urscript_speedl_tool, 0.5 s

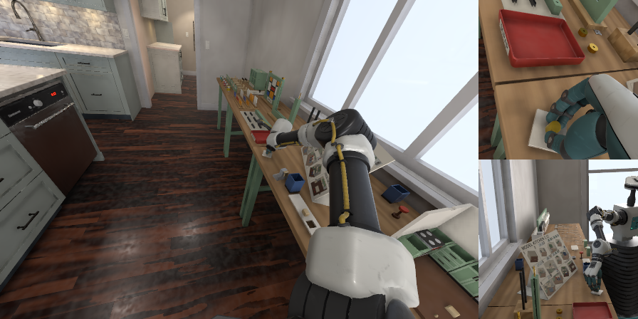R 221 472 720, -16 98 8, 48 0 87, 9, tips 15 34 124, 24 57 125, 6 58 125, -10 40 63, -21 39 57. Base. Head -45 30. Camera 503, 8 61 79, 99 -13 0

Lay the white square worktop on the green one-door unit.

speedl(in_tool([0.006, -0.019, -0.140, -0.01, 0.00, 0.08]), a=5)
rq_move(255)
set_thumb([0.000, 0.000, 0.000])
set_index([-0.001, -0.002, 0.000])
set_middle([0.000, -0.003, 0.000])
set_ring([0.000, 0.000, -0.009])
set_little([-0.001, 0.002, -0.007])
set_base([0.000, 0.000, 0.000])
set_head([0.00, 0.00])
